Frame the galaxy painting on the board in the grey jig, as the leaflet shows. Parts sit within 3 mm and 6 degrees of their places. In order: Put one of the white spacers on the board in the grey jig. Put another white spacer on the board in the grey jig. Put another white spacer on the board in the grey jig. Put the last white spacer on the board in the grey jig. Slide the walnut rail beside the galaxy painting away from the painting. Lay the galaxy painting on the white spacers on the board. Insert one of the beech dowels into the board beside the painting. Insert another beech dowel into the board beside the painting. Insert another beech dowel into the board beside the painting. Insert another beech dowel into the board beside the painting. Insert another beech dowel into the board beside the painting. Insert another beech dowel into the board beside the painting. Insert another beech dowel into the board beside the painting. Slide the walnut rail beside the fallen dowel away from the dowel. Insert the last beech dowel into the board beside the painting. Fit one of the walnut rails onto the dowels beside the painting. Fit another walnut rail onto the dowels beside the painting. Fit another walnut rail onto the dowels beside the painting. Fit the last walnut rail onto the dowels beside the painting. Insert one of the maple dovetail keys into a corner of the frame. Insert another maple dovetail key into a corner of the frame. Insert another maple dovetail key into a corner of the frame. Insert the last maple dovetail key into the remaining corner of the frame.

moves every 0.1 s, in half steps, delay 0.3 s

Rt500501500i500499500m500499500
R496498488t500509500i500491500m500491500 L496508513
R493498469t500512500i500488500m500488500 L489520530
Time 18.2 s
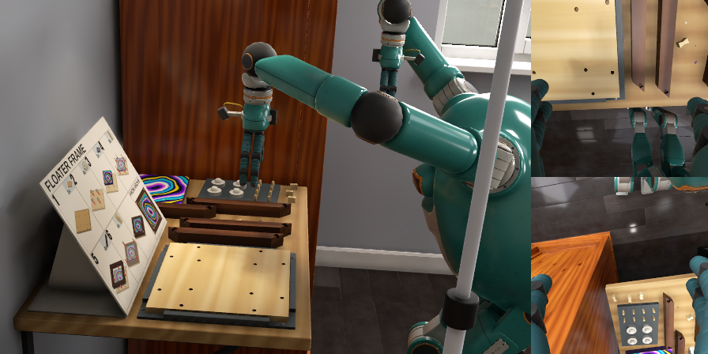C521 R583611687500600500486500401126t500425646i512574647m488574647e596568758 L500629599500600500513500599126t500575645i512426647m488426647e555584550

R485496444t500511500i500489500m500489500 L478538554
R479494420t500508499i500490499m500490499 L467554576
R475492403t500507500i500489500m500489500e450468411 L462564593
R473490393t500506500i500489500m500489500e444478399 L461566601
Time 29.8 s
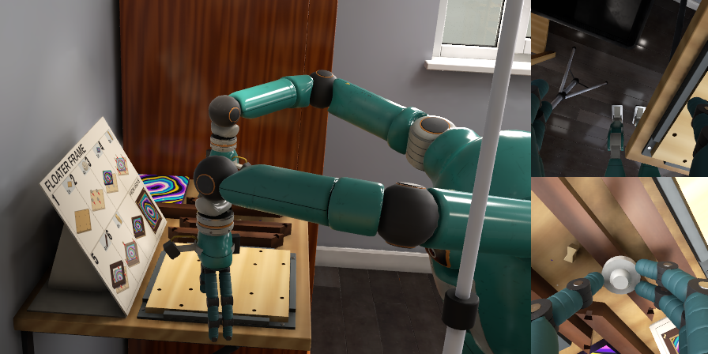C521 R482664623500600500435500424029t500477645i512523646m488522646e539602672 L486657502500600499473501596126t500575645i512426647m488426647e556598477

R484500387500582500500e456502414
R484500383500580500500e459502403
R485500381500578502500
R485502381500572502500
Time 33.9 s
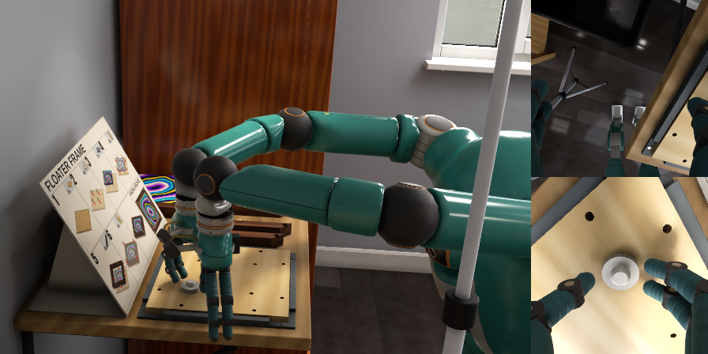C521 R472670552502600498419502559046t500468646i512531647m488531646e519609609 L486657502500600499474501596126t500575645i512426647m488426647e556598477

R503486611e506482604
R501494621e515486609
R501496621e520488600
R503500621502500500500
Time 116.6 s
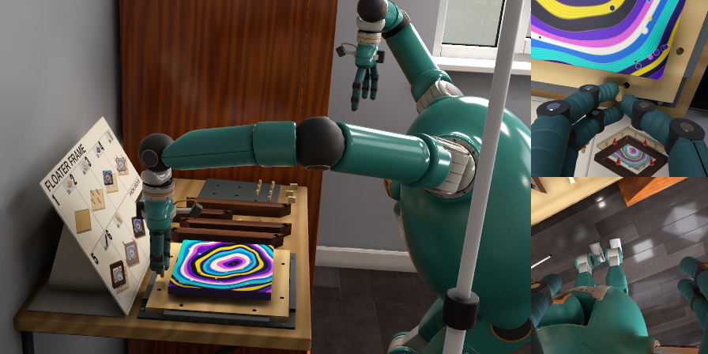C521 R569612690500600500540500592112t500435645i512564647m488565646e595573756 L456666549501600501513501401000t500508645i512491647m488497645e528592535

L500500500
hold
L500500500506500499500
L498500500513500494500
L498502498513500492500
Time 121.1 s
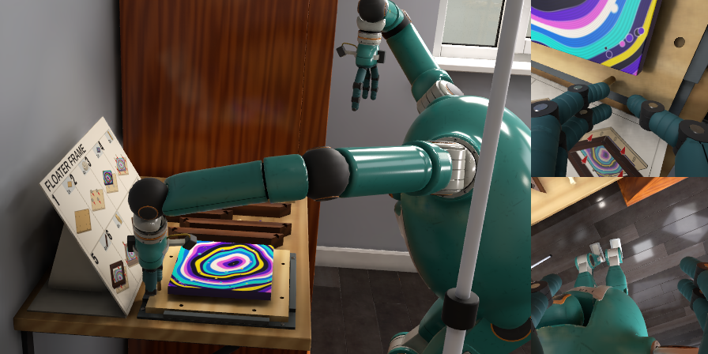C521 R569612690500600500540500592112t500435645i512564647m488565646e595572756 L454670543495592538512539409014t500516645i512483646m488485647e530604527

L501524494
L502526488
L501526484i500503502
Li500505501
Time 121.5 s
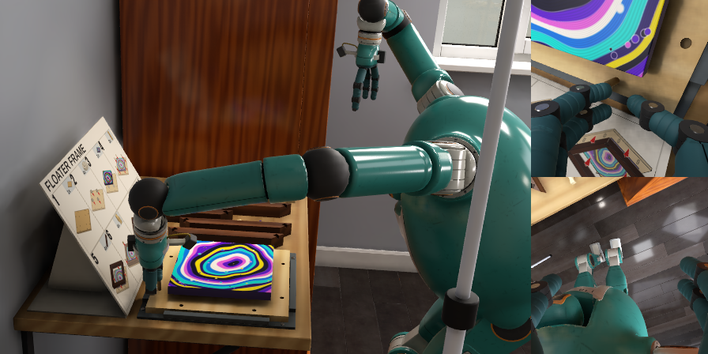C521 R569612690500600500540500592112t500435645i512564647m488565646e595572756 L454670544495592539512539409013t500516645i512485646m488485647e530604528

L500524500
L499524506i500509499
Li500510499
hold
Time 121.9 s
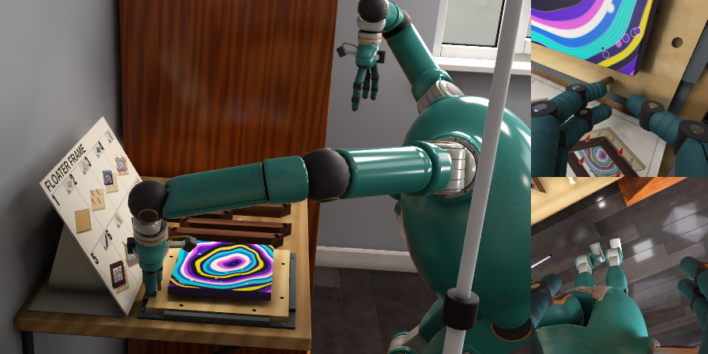C521 R569612690500600500540500592112t500435645i512564647m488565646e595572756 L454670542495592539512540409016t500516645i512480648m488485647e530604527

L500524498i500509500
hold
L501524496
L501524492i500509499
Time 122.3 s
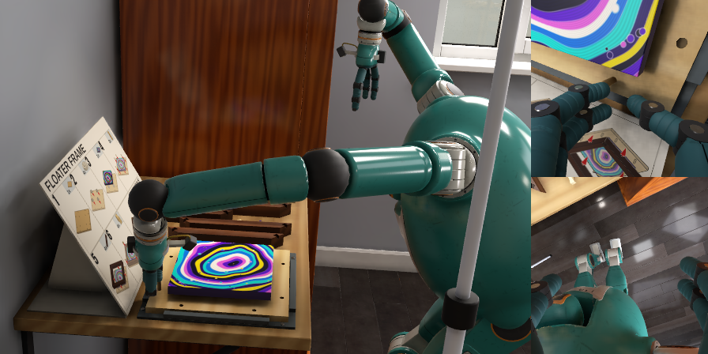C521 R569612690500600500540500592112t500435645i512564647m488565646e595572756 L454670543495592539512540409014t500516645i512483647m488485647e530604527

L502524488
L502524486
L500524490i500510498
L500524498
L499524504i500511497
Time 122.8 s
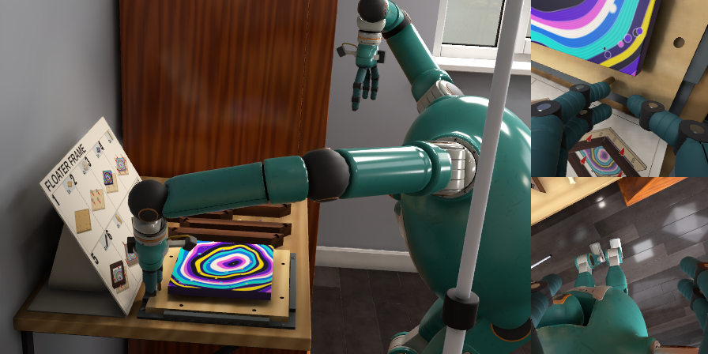C521 R569612690500600500540500592112t500435645i512564647m488565646e595572756 L454670543495592539512540409014t500516645i512483648m488485647e530604527

L500524510i500511497
hold
L500522498
L501522492i500506500
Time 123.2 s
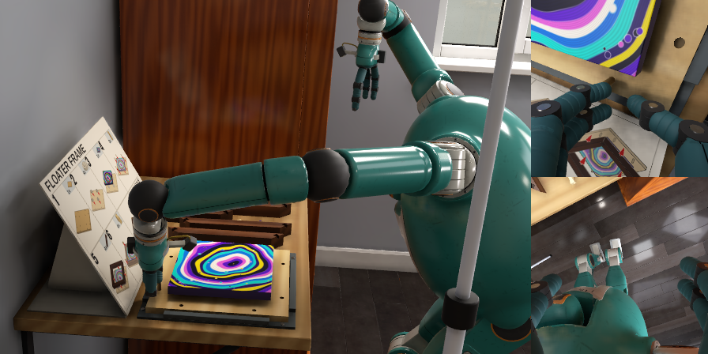C521 R569612690500600500540500592112t500435645i512564647m488565646e595572756 L454670543495592539512540409014t500516645i512484647m488485647e530604527

Li500505501
Li500504501
hold
L501524496i500504501
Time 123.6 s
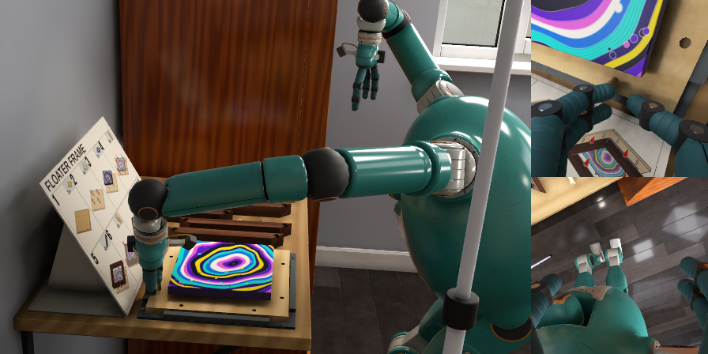C521 R569612690500600500540500592112t500435645i512564647m488565646e595572756 L454670544495592539512539409012t500516645i512488645m488485647e530604528

L501520496i500503501m500499500
L502514498
L500508500496502499500i500502501
L500500500
L500490498i500501501
L500478498
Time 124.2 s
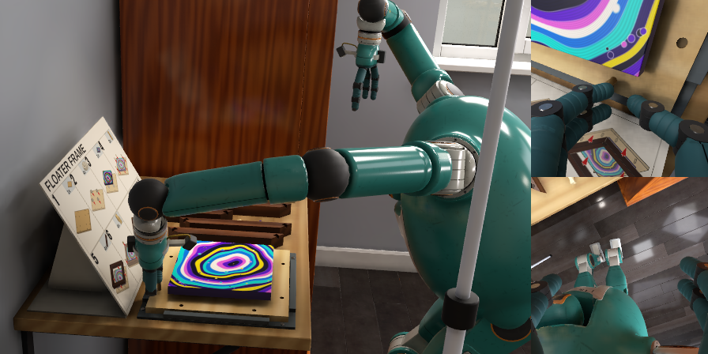C521 R569612690500600500540500592112t500435645i512564647m488565646e595572756 L454670543495592539512539409013t500516645i512487646m488485647e530604527

L508468515498504500500i500497500
L521464543496512501500i500497499
L534470576494522499500i500497499e512462498
L544480602494532499500
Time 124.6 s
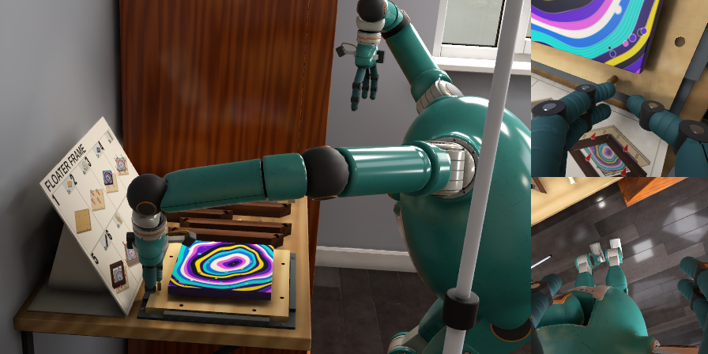C521 R569612690500600500540500592112t500435645i512564647m488565646e595572756 L454668543496593537511538408012t500516645i512488647m488484647e530603527

L551492618492538501500
L553496621490544502500
L553500621490550502500
L553500621490552502500
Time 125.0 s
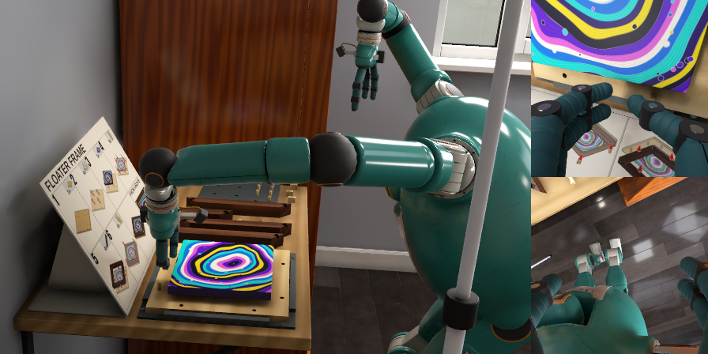C521 R569612690500600500540500592112t500435645i512564647m488565646e595573756 L461662558501594534497534406014t500516645i512485646m488484647e533596527

L553500621490554504500e473480551
L555500621491558505500
L555500621491558507500
L555500621491558507500
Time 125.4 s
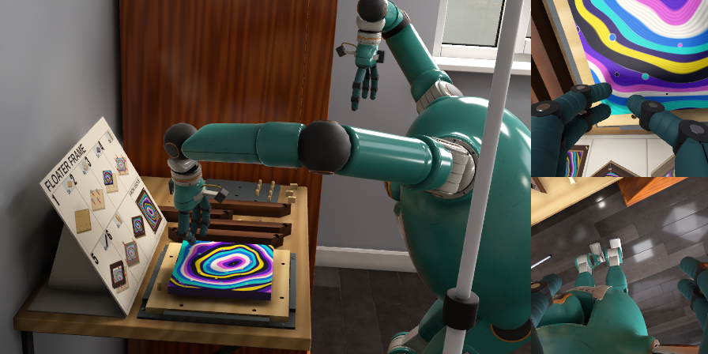C521 R569612690500600500540500592112t500435645i512564647m488565646e595573756 L472661584510596525464527411014t500516645i512485646m488484647e529592532

L555500621493558509500
L555500621493558509500e474486591
L555500619496556511500e479486596
L555500619496554511500e485488599
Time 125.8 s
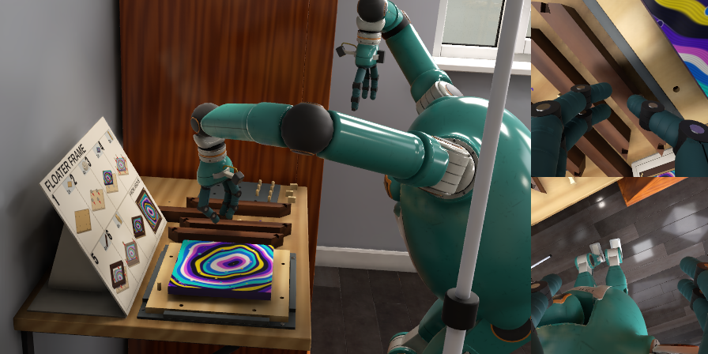C521 R569612690500600500540500592112t500435645i512564647m488565646e595573756 L484661610513598512428518433014t500516645i512485646m488484647e523589547

L555502619498550510500e489496601
L555502621499546508500e496498606
L552508615499542508500
L552510613501538508500
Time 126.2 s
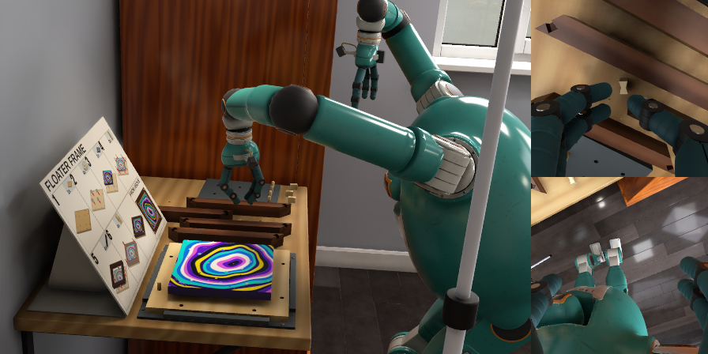C521 R569612690500600500540500592112t500435645i512564647m488565646e595573756 L495661636508600503406508468014t500516645i512485646m488484647e518586567

L545522592501528506500
L527534558501516504500
L513530528502508502500
L504514510
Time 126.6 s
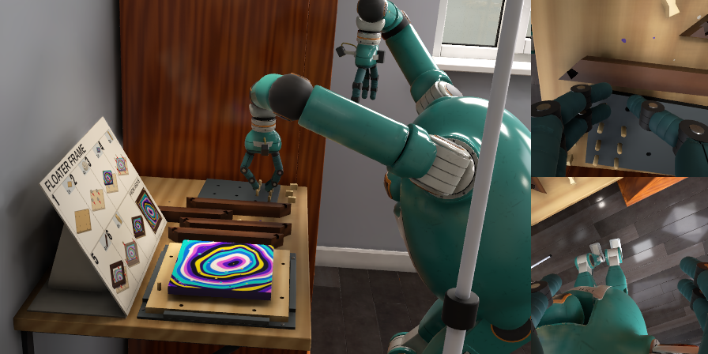C521 R569612690500600500540500592112t500435645i512564647m488565646e595573756 L506662662502600500400502500014t500516645i512485646m488484647e518587590

hold
L500500500500500500500
hold
L500508500
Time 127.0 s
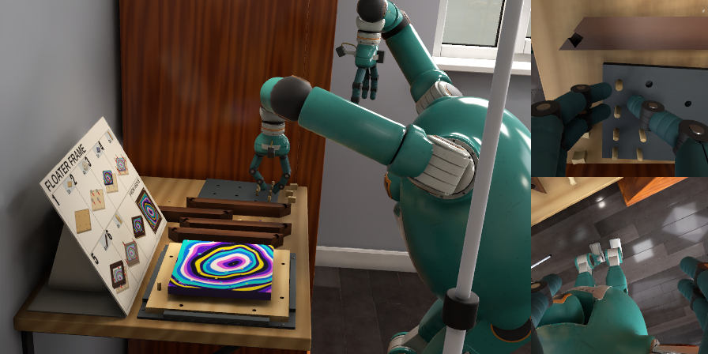C521 R569612690500600500540500592112t500435645i512564647m488565646e595573756 L510668670500600500400500509014t500516645i512485646m488484647e518590599

L500520500
L500528500
L500528498
L500522500
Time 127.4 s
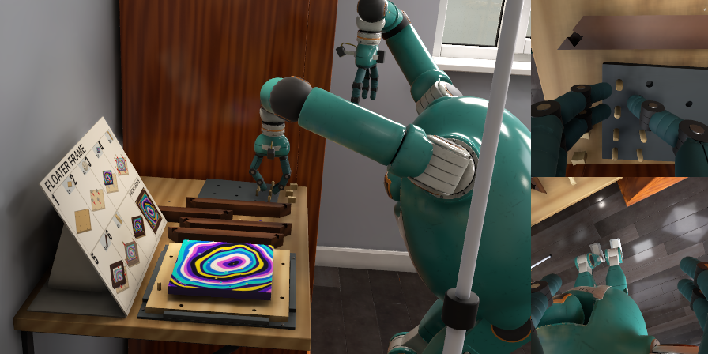C521 R569612690500600500540500592112t500435645i512564647m488565646e595573756 L510668670500600500400500509014t500516645i512485646m488484647e518590599

hold
hold
hold
L500502500t500496500i500505500m500505500
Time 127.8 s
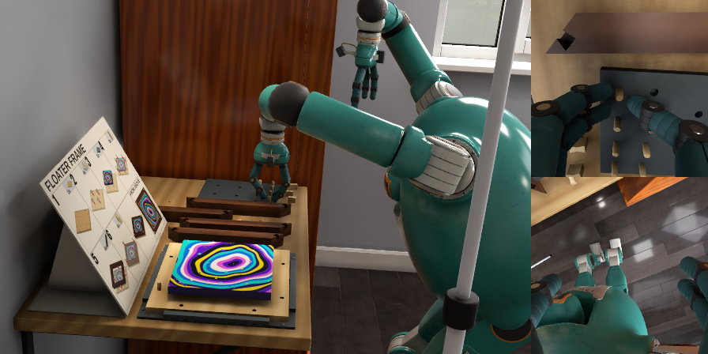C521 R569612690500600500540500592112t500435645i512564647m488565646e595573756 L510674670500600500400500509014t500516645i512485646m488484647e518593599

hold
Lm500505500
Lt500496501i500505500m500505500
Lt500496501i500505500m500505500
Lt500496500i500505500m500505500
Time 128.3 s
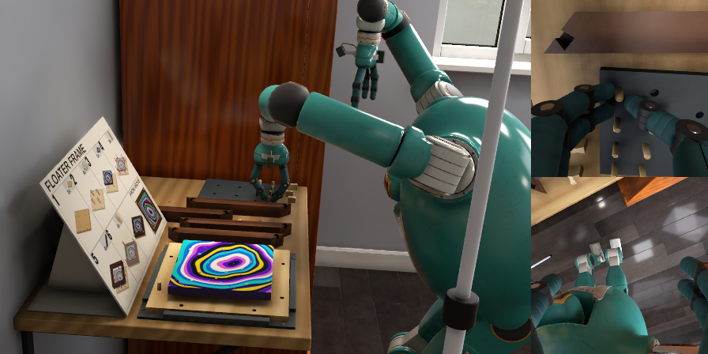C521 R569612690500600500540500592112t500435645i512564647m488565646e595573756 L510674670500600500400500509007t500513645i512488647m488488647e518593600

Lt500499499i500501499m500501499
L500502500t500496498i500503498m500502499
Lt500493497i500506497m500504498
L500498500t500493497m500504498
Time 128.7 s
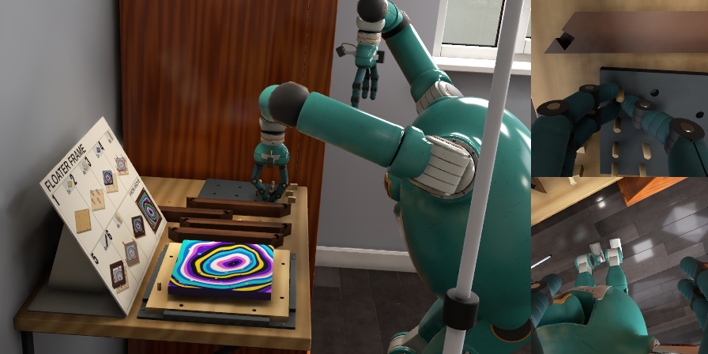C521 R569612690500600500540500592112t500435645i512564647m488565646e595573756 L510674670500600500400500509001t500510646i512491647m488493647e518593600

L500478498500504500500i500507497m500504498
L499452494500508500500
L492426477500520500500i500508497
L484414452500534500500
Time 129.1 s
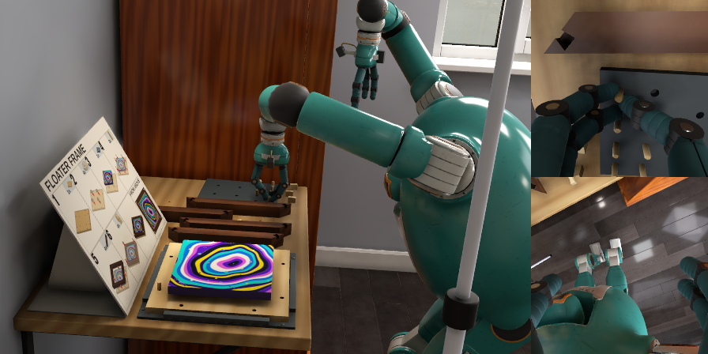C521 R569612690500600500540500592112t500435645i512564647m488565646e595573756 L510674670500600500400500509000t500508645i512491647m488496645e518593600

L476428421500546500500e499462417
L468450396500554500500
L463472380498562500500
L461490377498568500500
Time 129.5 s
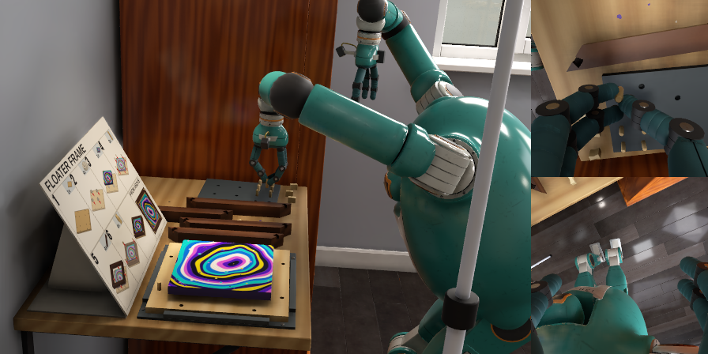C521 R569612690500600500540500592112t500435645i512564647m488565646e595573756 L508658663500600501404500528000t500508645i512491647m488497645e518587592

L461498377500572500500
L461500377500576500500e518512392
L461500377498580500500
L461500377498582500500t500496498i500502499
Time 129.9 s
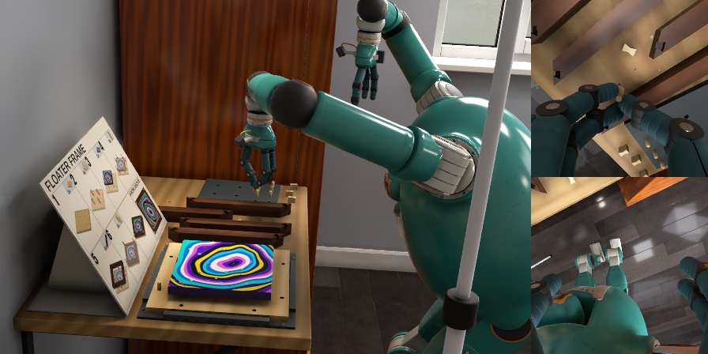C521 R569612690500600500540500592112t500435645i512564647m488565646e595573756 L500653637500600500427500568000t500508645i512491647m488497645e518585568

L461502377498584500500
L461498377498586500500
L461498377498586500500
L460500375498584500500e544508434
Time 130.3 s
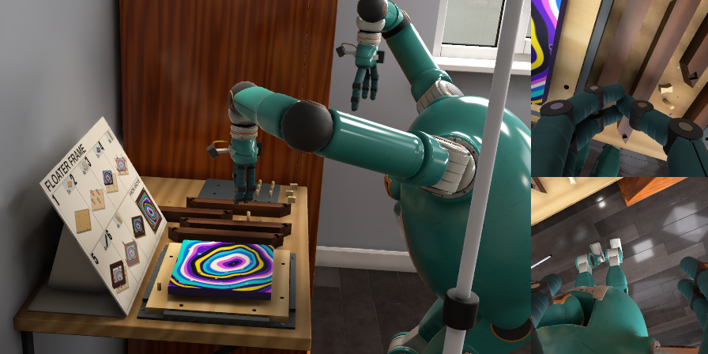C521 R569612690500600500540500592112t500435645i512564647m488565646e595572756 L492653610500600501477499597000t500506644i512496645m488497645e523588545

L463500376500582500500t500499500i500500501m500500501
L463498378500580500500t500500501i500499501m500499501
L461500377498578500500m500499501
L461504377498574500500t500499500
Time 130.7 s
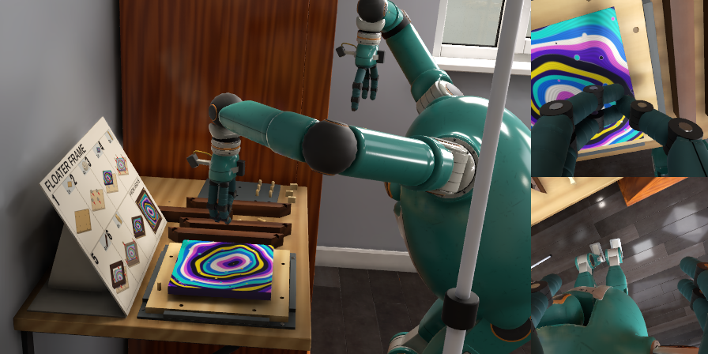C521 R569612690500600500540500592112t500435645i512564647m488565646e595573756 L484653583500600500538500592000t500506644i512496645m488497645e532592529

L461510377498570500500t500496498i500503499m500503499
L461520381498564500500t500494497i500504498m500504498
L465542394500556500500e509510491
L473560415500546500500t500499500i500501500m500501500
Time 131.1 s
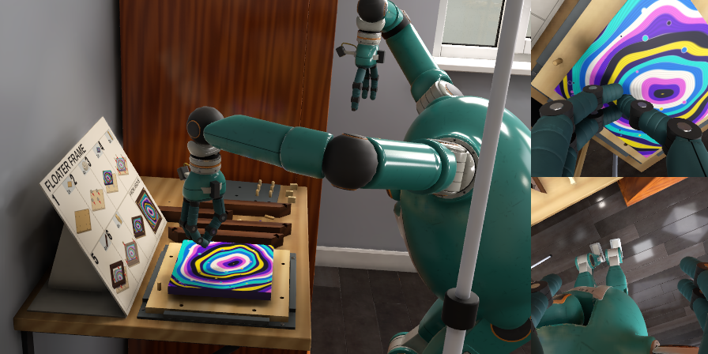C521 R569612690500600500540500592112t500435645i512564647m488565646e595573756 L476653556500600501581500558000t500506645i512495646m488495646e540594520

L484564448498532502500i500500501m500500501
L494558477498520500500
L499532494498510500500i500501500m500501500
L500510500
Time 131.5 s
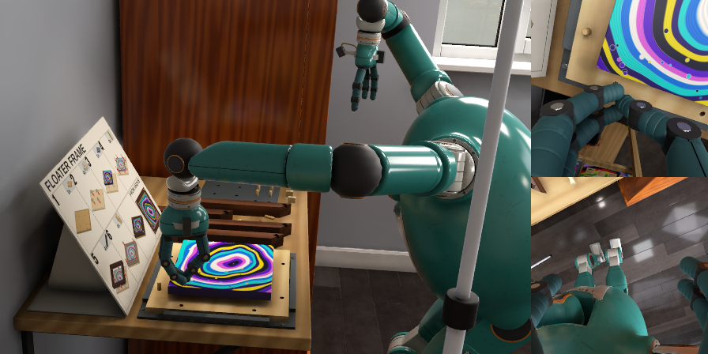C521 R569612690500600500540500592112t500435645i512564647m488565646e595573756 L470661536500600501596499527000t500505644i512496645m488496645e542597517

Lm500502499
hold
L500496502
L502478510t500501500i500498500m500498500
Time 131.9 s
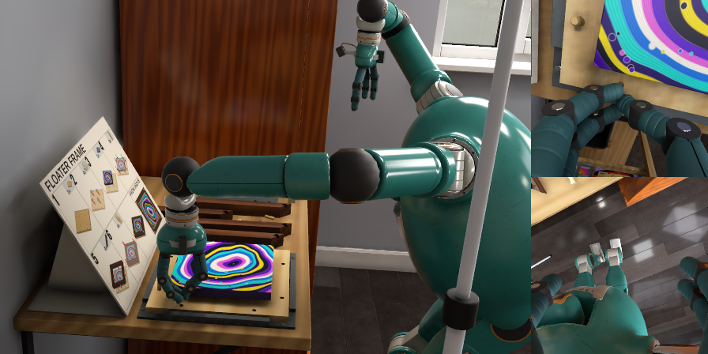C521 R569612690500600500540500592112t500435645i512564647m488565646e595573756 L470669533500600500598500518000t500506645i512495646m488496646e541600517

L506460523t500507500i500493500m500493500
L517452556t500510501i500490501m500489501
L528458589t500510501i500491501m500490501
L535472610i500494500
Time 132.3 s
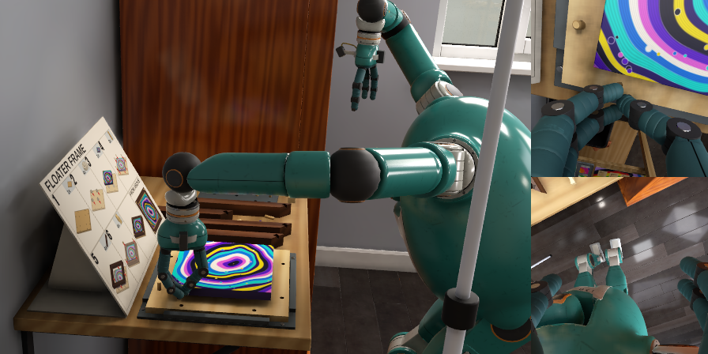C521 R569612690500600500540500592112t500435645i512564647m488565646e595573756 L470666535500600500598500518000t500506645i512495646m488495646e541599517

L539486619
L539494623502500500500e479488523
L539498621e471488533
L539500621e462492542
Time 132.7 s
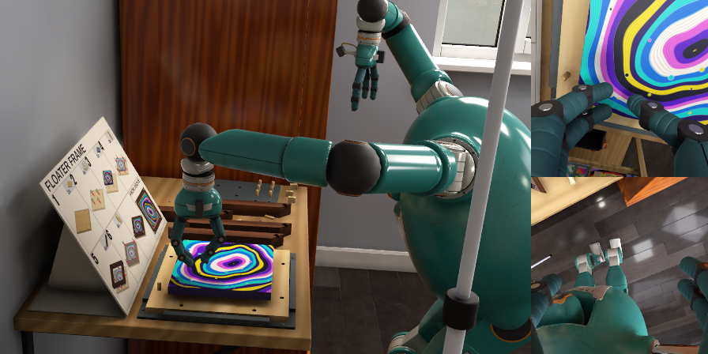C521 R569612690500600500540500592112t500435645i512564647m488565646e595573756 L476658554500600499598500518014t500516646i512485647m488485647e541596518

L539502621e459498547
L539500623e458492555
L539500623
L539498621
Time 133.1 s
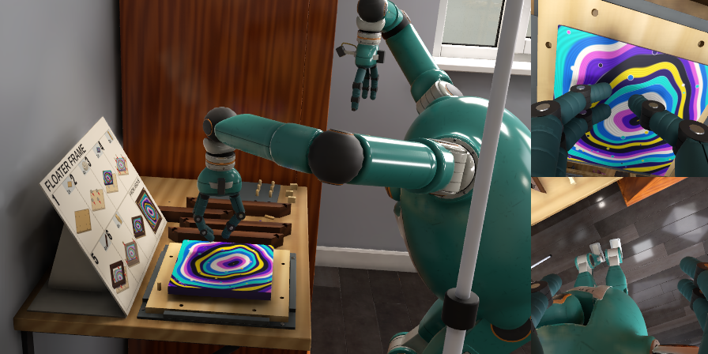C521 R569612690500600500540500592112t500435645i512564647m488565646e595573756 L484658581500600499598500518015t500517646i512485646m488485647e535594525

L539500621
L539500621e461494587
L539500621e466490594
L539500621
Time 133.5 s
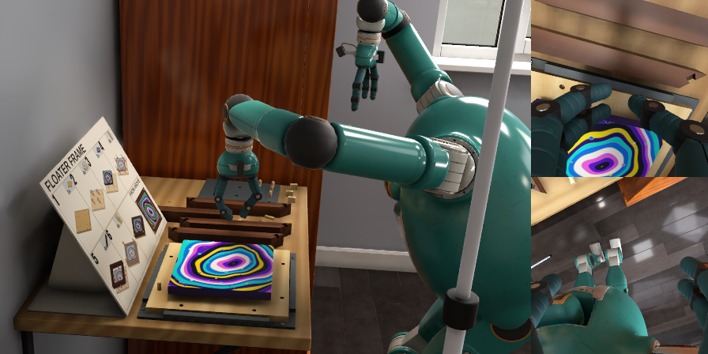C521 R569612690500600500540500592112t500435645i512564647m488565646e595573756 L492658608500600499598500518015t500517646i512485646m488485647e525593539

L539500621
L539504621
L539506621e493498612
L538520614
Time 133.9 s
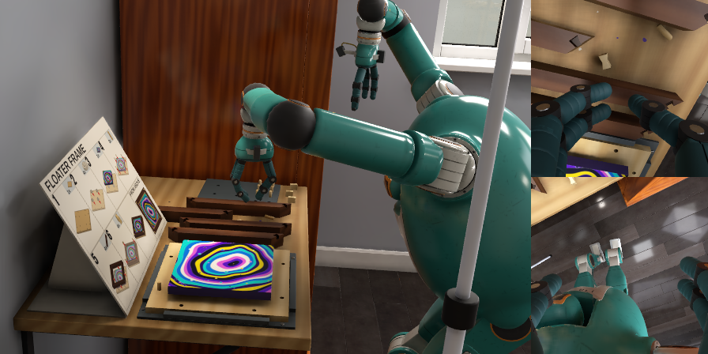C521 R569612690500600500540500592112t500435645i512564647m488565646e595572756 L500658634500600499598500518015t500517646i512485646m488485647e517592559

L534530602
L523540569
L510544537
L502530512
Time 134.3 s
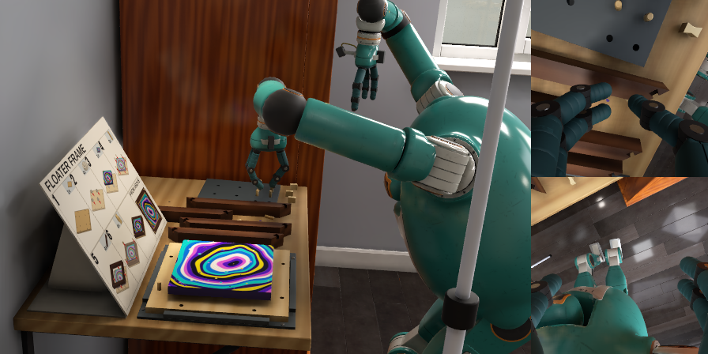C521 R569612690500600500540500592112t500435645i512564647m488565646e595573756 L508661659500600499598500518015t500517646i512485646m488485647e515593584

L500510502
hold
hold
L498514502
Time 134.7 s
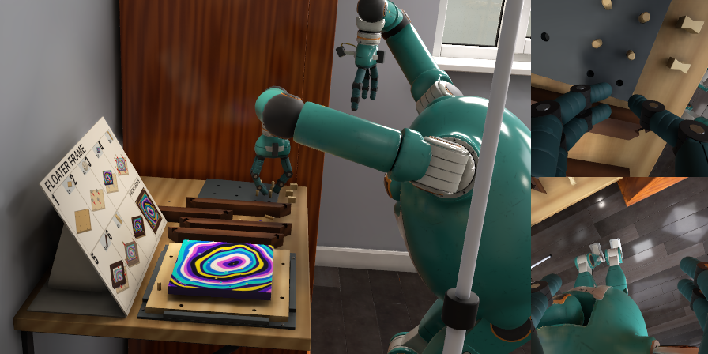C521 R569612690500600500540500592112t500435645i512564647m488565646e595573756 L510668667500600500598500518015t500517646i512485646m488485647e515598594

L499526506500502500500
L499530506
L498524502
L500516500
hold
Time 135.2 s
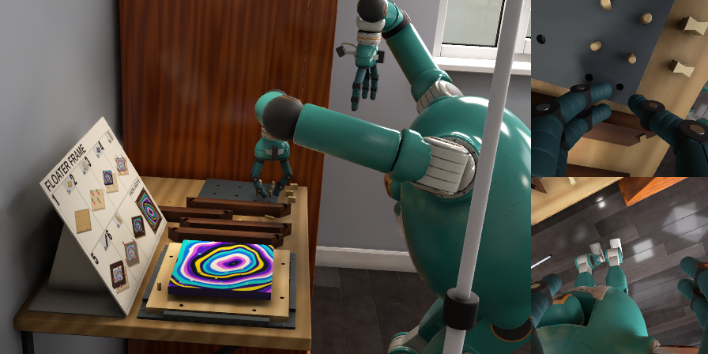C521 R569612690500600500540500592112t500435645i512564647m488565646e595573756 L510671668500600500598500517015t500517646i512485646m488485647e515600595

hold
hold
Lt500494500i500505500m500506500
hold
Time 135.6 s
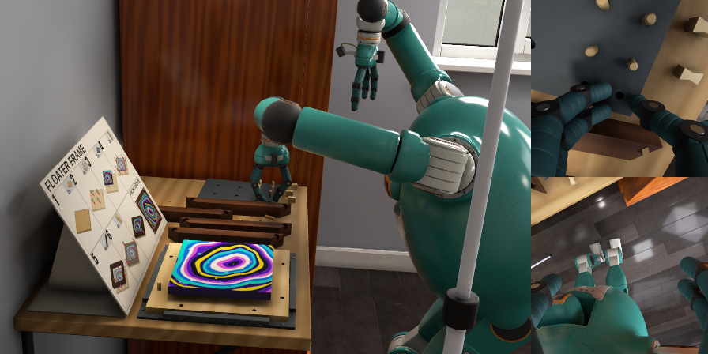C521 R569612690500600500540500592112t500435645i512564647m488565646e595573756 L510674668500600500599500517015t500517646i512485646m488485647e515602595

Lm500506500
Lt500494500i500505500m500506500
Lt500495500i500505500m500506500
Lt500495500i500505500
Lt500498499i500502500m500502499
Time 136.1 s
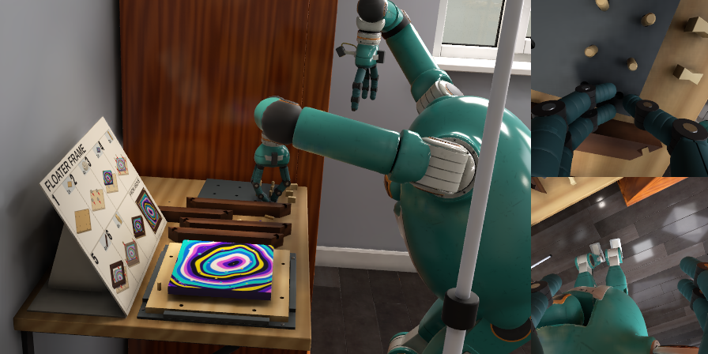C521 R569612690500600500540500592112t500435645i512564647m488565646e595573756 L510674668500600500599500517004t500511646i512489646m488490647e515602595

Lt500496498i500503499m500504498
Lt500493497i500505498m500506497
Lt500492497m500507498
Lt500496499i500502499m500504499
Lt500499500i500501500m500502500
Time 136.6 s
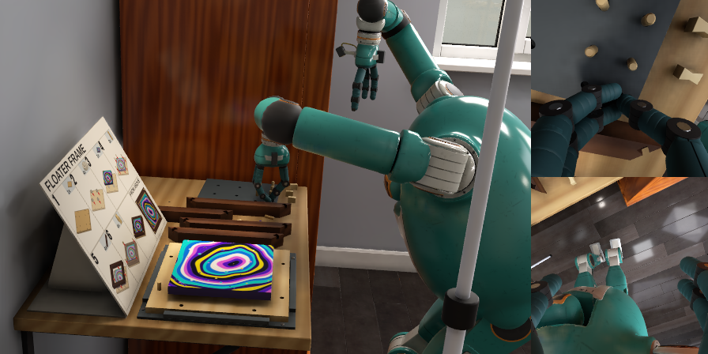C521 R569612690500600500540500592112t500435645i512564647m488565646e595573756 L510674668500600500599500517000t500506645i512494646m488495646e515602595

Lm500502499
Lt500498499
L500500498t500498499m500502499
L501500496
L501500494
L501500492
hold
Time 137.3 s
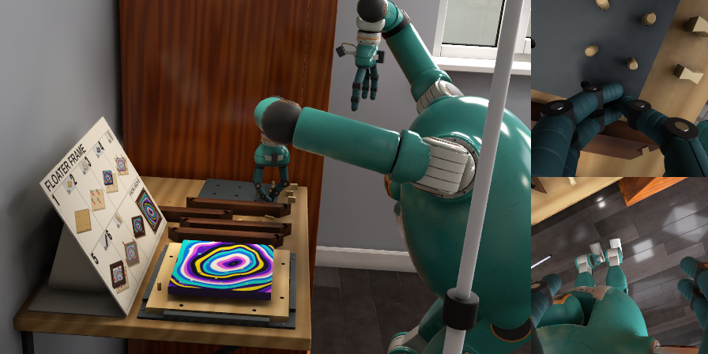C521 R569612690500600500540500592112t500435645i512564647m488565646e595573756 L510674668500600500599500517000t500505645i512495646m488496647e515602595

hold
L500488500
L500468500
L496442488
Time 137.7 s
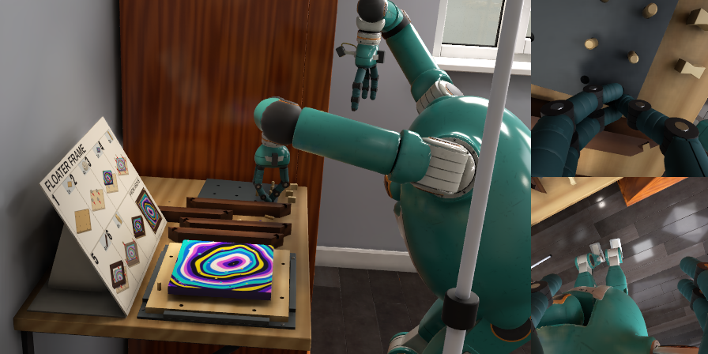C521 R569612690500600500540500592112t500435645i512564647m488565646e595573756 L510674666500600500599500517000t500505645i512495646m488496647e514601594

L489420467
L480418438e502448437
L472436409
L465462390
